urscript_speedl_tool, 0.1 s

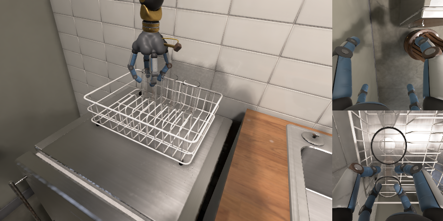R -45 315 672, 0 100 0, -96 0 -29, 63, tips 0 -40 179, 40 0 179, 0 42 179, -41 0 179. L -732 139 297, 0 100 0, 96 0 29, 195, tips 0 110 179, 110 0 179, 0 -110 179, -110 0 179. Camera 1309, 4 58 82, 100 -7 0

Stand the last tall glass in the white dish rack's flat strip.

speedl(in_tool([0.000, 0.000, 0.000, 0.00, 0.00, 0.00]), a=5) # right
rq_move(159) # right
set_thumb([0.000, 0.000, 0.000]) # right
set_index([0.000, 0.000, 0.000]) # right
set_middle([0.000, 0.000, 0.000]) # right
set_ring([0.000, 0.000, 0.000]) # right
speedl(in_tool([0.000, 0.000, 0.000, 0.00, 0.00, 0.00]), a=5) # left
rq_move(0) # left
set_thumb([0.000, 0.000, 0.000]) # left
set_index([0.000, 0.000, 0.000]) # left
set_middle([0.000, 0.000, 0.000]) # left
set_ring([0.000, 0.000, 0.000]) # left
